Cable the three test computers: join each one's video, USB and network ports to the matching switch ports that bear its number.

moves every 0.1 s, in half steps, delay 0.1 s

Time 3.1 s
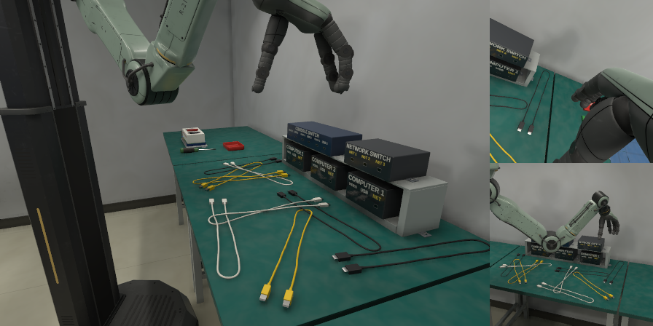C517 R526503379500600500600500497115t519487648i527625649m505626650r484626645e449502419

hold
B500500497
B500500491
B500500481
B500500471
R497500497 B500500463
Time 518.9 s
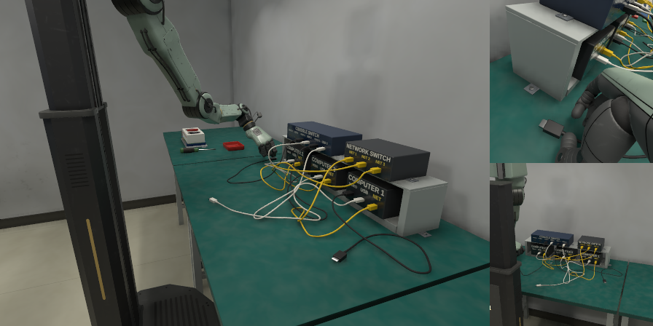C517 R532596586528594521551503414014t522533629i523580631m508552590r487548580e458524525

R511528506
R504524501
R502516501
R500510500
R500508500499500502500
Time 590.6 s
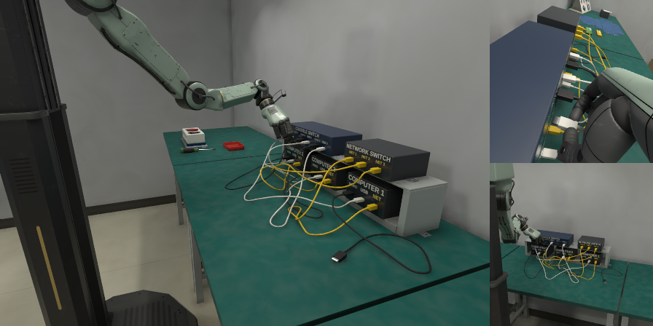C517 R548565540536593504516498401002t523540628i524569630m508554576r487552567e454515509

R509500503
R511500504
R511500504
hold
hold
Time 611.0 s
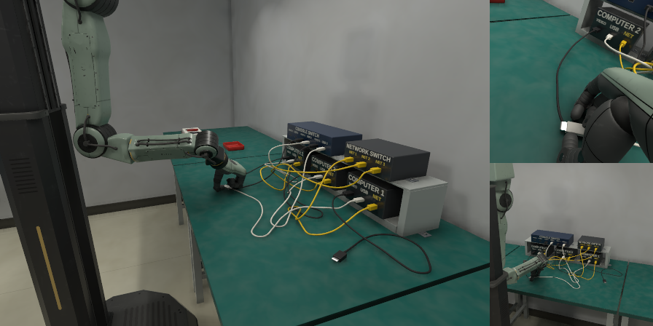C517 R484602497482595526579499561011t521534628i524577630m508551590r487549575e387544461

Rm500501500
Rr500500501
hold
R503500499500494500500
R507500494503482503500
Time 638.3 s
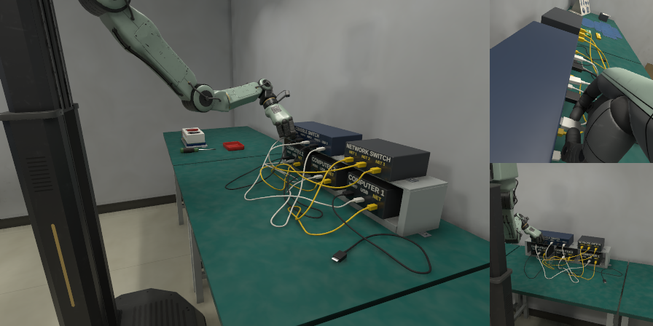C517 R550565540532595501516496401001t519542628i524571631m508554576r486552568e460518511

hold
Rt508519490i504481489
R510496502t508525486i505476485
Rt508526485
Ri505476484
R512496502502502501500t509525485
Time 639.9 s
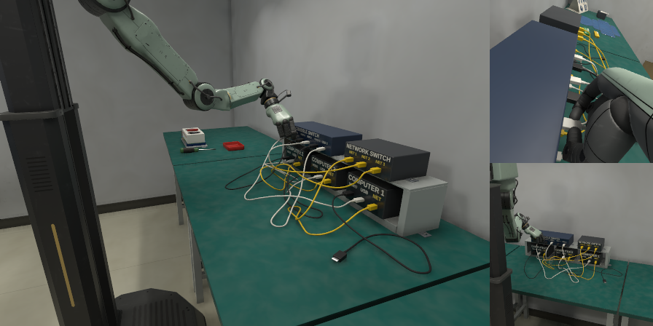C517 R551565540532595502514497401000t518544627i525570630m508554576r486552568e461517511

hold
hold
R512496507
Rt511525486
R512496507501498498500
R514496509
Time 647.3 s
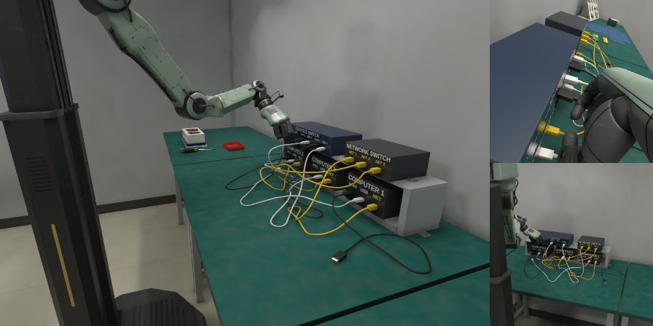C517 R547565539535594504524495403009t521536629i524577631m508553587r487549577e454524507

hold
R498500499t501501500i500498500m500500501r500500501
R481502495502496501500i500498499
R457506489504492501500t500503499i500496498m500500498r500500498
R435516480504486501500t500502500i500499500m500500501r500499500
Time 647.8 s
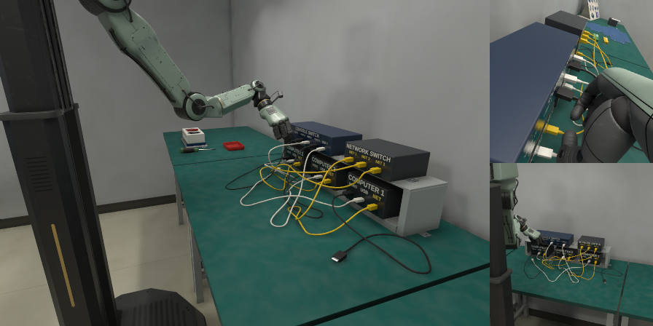C517 R545566539534594504526495403008t522537629i524575631m508552589r487549580e452525505

R422526474504482501500t500501500i500499500m499500500r500500499
R423544467504478501500t500502499i500497499m500500498r500501498
R434556465504474501500t500498500i500500501m500500501r500500501
R447556470501476503500t500499501i500501501m500500501r500500502
R458546474499480502500
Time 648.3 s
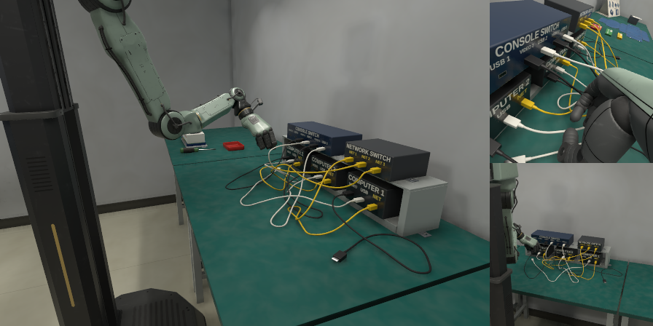C517 R526575532531594514543499410004t522539628i524573630m508552588r487549578e433539488

R469536480500484500500
R479526488502488501500
R489512494
R497504497
hold
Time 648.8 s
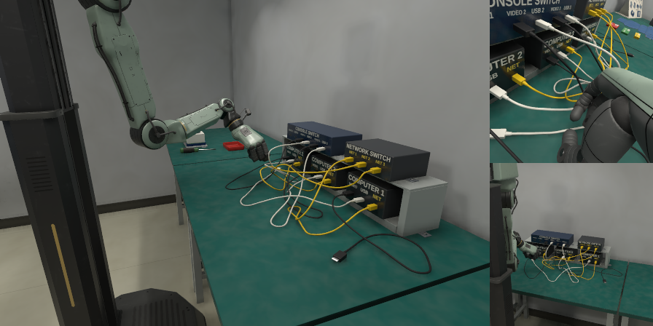C517 R518584527528594519555500416006t522538629i524574631m508552589r487549580e423543478

hold
R507508498498492499500
R513520494497484497500
R517532489497476497500
R521540489497468497500
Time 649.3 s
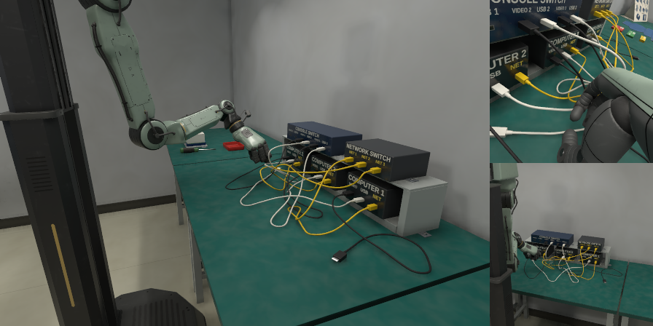C517 R519586527528594519560499420006t522538629i524574631m508552589r487549580e422543477

R526544493498468495500
R527548497498474495500
R519544505499484497500
R512540509
R504530506
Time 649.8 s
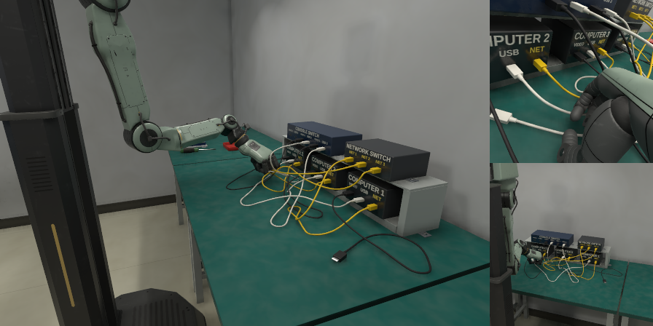C517 R525598526525594523578495437006t522538629i524574631m508552589r487549580e420544472

R501522503501500498500
R500512500
hold
hold
R497506501498500499500t499501501i500498500
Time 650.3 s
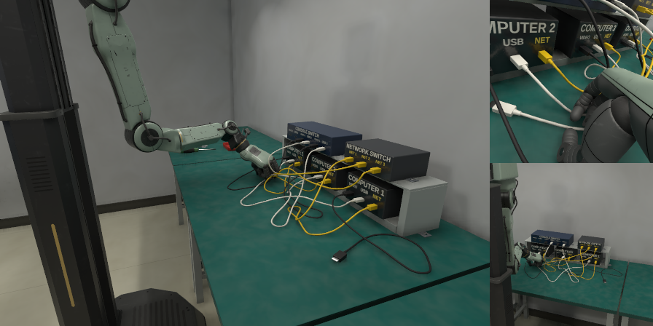C517 R526602526526594524578495437005t523539628i524574631m508552589r487549580e420544473

R495504502497500497500t499504501i500495500
hold
Rt500503501i501495500
Rt500503500i501495500
Ri501495500
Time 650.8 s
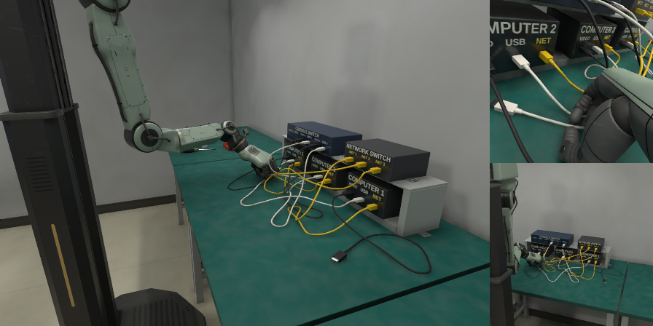C517 R525602527527594523578493438000t523543629i524569631m508552589r487549580e420544473

Rt499503500i500495499
Rt499503500i500495499
Rt499503500i500495499
Rt500503500i501496499
Rt499504501i500499500
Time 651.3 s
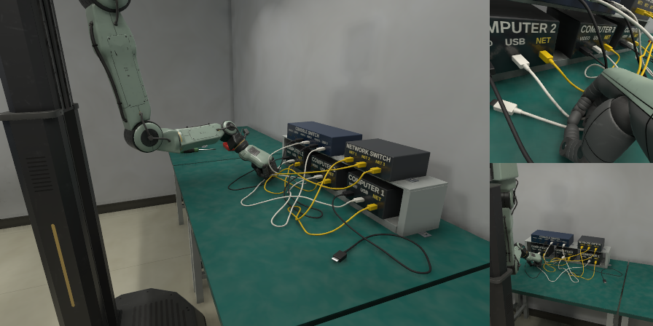C517 R525602527527594523578493438000t523546628i525563631m508552589r487549580e420544473

Rt499501500i500498499
R501504498t500505497i501493496m500500498r500500497
R498494495t501509495i502489494m500500496r500500496
R493482491499502502500t501511494i503488493
R483480487501506503500t501510495i502490494m500500496r500500497
R473486486501510503500t500506497i501493496m500500496r500500497
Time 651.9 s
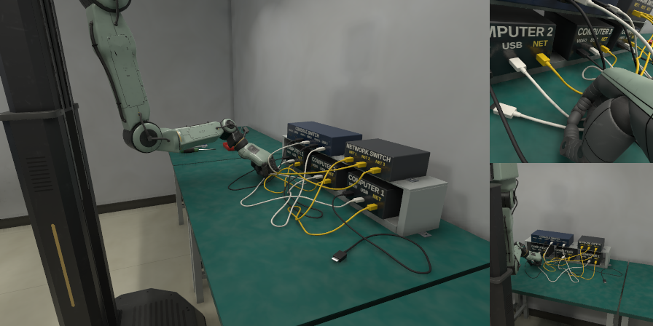C517 R524600526527594522577493437000t523547629i525563632m508552585r487549576e419544472

R480492491501508503500m500500496r500500497
Rt500505497i501494496m500500496r500501497
R500500500500500500500m500500496r500501497
Rm500500496r500501497
R500500500m500501497r500501497
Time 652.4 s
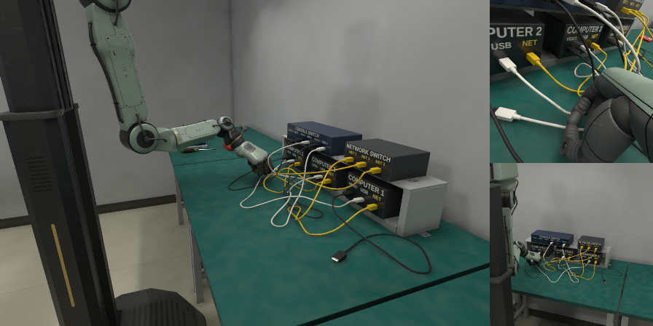C517 R521598524526594522574495433000t523546629i525563632m508552579r487550571e417545471

R498500499r500501497
R490500498502504501500m500501499r500501498
R480500497502508501500r500501499
R467498497501510503500
R458498493503512503500
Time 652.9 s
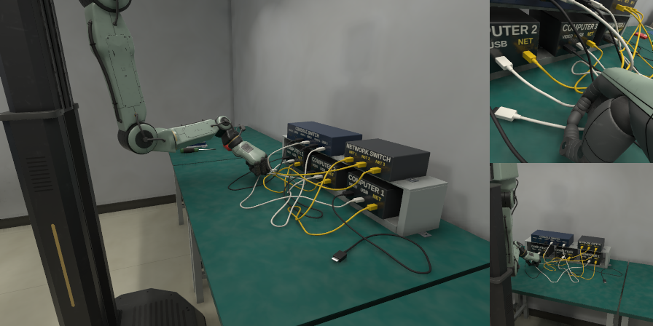C517 R518598524527594522572496430000t523546629i525563632m508554576r486551567e416545470

R457500490503514503500
R460500487501514503500t500507496i501493495
R461502486501514503500t501508496i502492495
R462504482502514501500t501509495i502491494
R463506480502514501500i502490494
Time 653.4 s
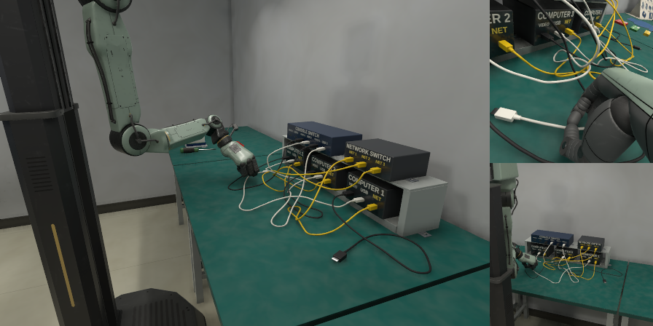C517 R506598520528594520562498421000t523546629i525563631m508554576r486551567e412545466

R463506480501514503500t500506497i501493496
R464506482499512502500i501494496
R464508482499512502500t500505497
R469508485502512501500
R477510487502508501500
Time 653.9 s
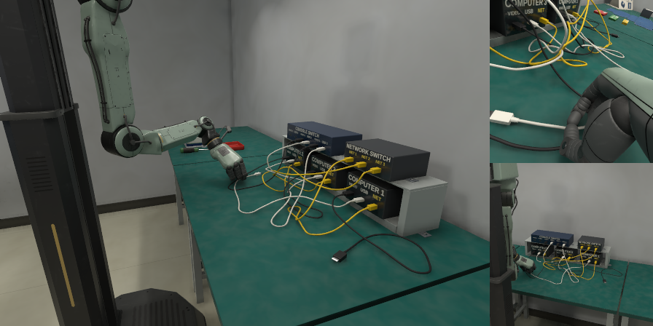C517 R496600515530594517552499414000t523546629i525563631m508554576r486551567e408545461

R488512491499504502500
R496510499
R499506502
Rt500506497i501493496
Rt500507497i501492496
Rt501509496i502491495
R500500500i502490494
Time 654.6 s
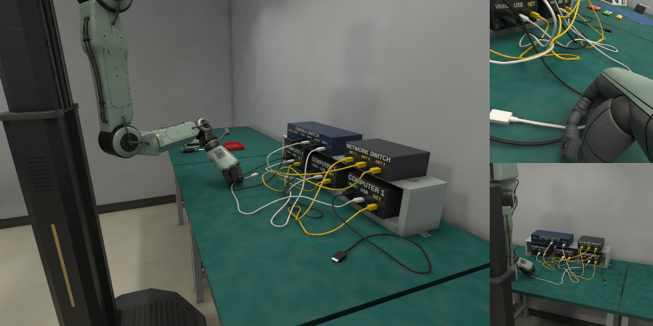C517 R494602513530594517549500413000t523546629i525563631m508554576r486551567e407545460

hold
hold
hold
R500500500
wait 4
Rt500506496i501494495m500500502r500499502
Rt500498499i500504498m500500505r500499506
Rt499491500i498512499m500500508r500499506
Rt499489501i498514500m500499510r500497508
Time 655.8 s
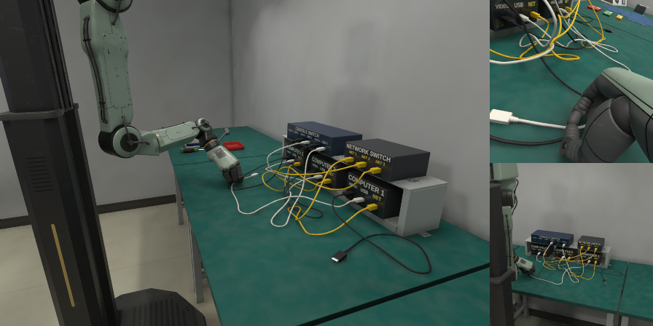C517 R494602513530594517549500413000t523547628i525564630m508554578r487550570e407545460

Rr500498507
Rt500494500i500504500m500499504
Rt500496500m500500502
Rt500497501
Rt500500501
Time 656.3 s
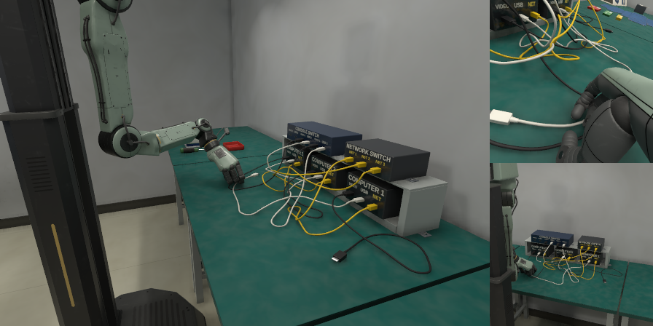C517 R494602513530594517549500413011t522535628i524578630m508552589r487548579e407545460

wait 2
R500500500
R500494500
R502484501
R509470503
R521460508t500501500
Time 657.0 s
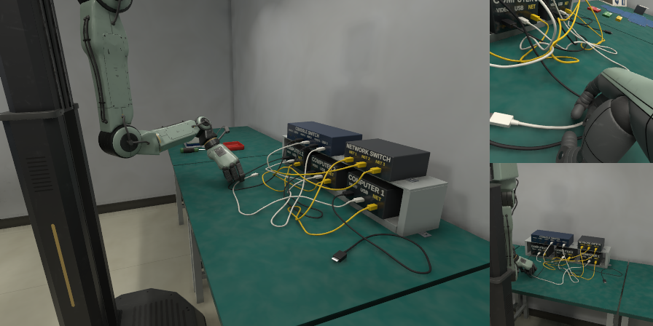C517 R494599513530594517549500413011t522535629i524578630m508552589r487548580e406545460

R532464516
R539474523
R529486519
hold
hold
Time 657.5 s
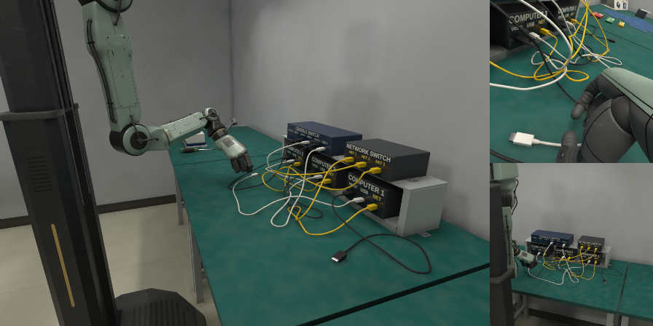C517 R502592518530594517549500413010t522536629i524578630m508552589r487548580e412545466

R499498497
R500498500
R505502508503496499500
R513506517505492498500
R519510528507486498500
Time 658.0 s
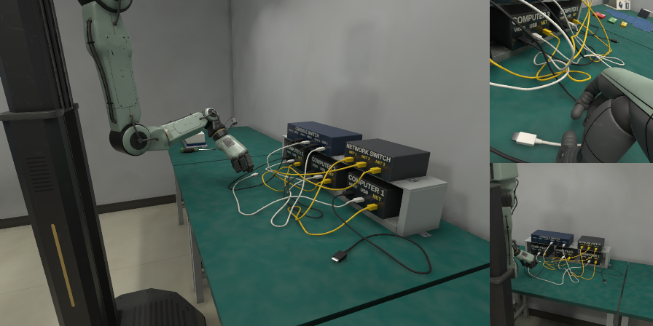C517 R502592519530594519551501414010t522536629i524578630m508552589r487548580e412545466

R526512539510480497500
R528516540510482497500
R529524536510486497500
R523530525505492498500
R510532512
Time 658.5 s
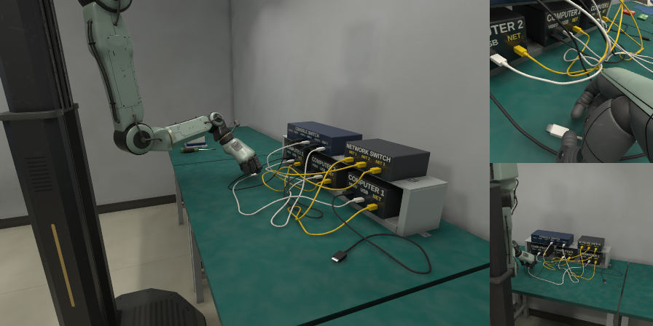C517 R510597529528591530563506422010t522536629i524578630m508552589r487548580e414545468

R505528504
R502522501
R500512500
Ri499500501
hold
hold
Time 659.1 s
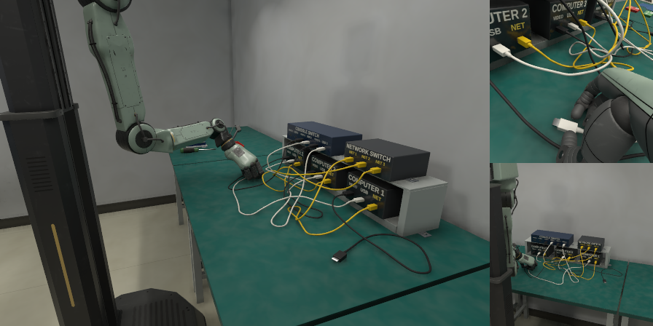C517 R511602530529591530563505423010t522536629i523577630m508552589r487548580e415545470

hold
Rt500504500i500496501
hold
Ri500495501
Ri501495500
Rt500501500i501495500
Rt500500499i500498499
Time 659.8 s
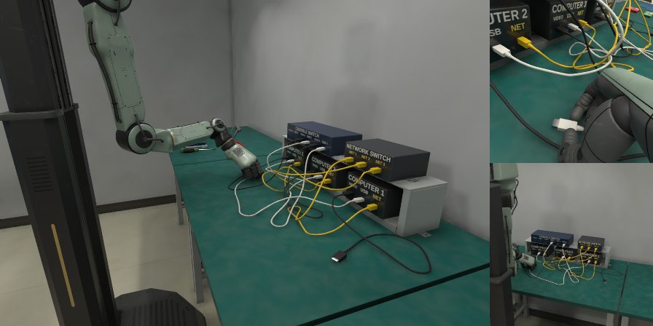C517 R511602530529591530563505423004t522540629i524573631m508552589r487548580e415545470

Rt501512494i502488494m500500498r500500498
Rt503522488i504479488m500500496r500500496
Rt503525485i505476485
Rt503525485i505475484m500500496r500500496
Rt503526485m500500496r500500497
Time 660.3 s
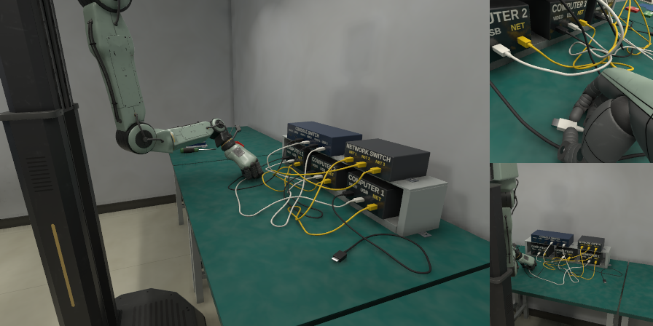C517 R511603530529591530563505423002t523541628i525571630m508553586r487548576e415545470

Rm500500496r500500497
Rt503526484i505474483m500500496r500501497
hold
Rm500500497r500501497
Rm500500497r500501497
